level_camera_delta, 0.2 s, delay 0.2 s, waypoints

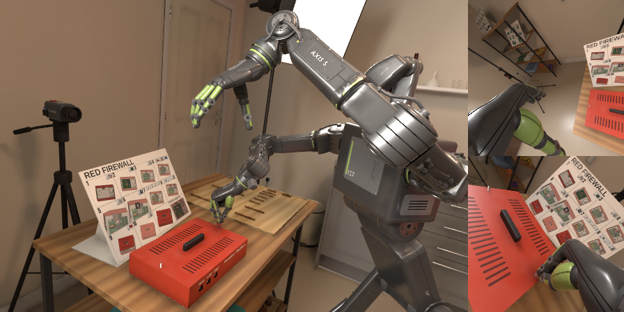R 2 461 904, -1 100 -1, -100 -1 2, 0, tips 13 41 125, 23 47 124, 6 49 124, -10 41 60, -21 40 55. L -14 89 617, 0 100 0, 97 0 23, 96, tips 15 12 123, 21 -106 124, 4 -106 125, -13 -107 122, -28 -104 102. Base. Camera 568, 3 25 97, 99 -11 0

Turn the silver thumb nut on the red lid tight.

R502498499501506499500t502507498i500501499m500499499r500500502l500500501 L499501498500500500500 B500500500
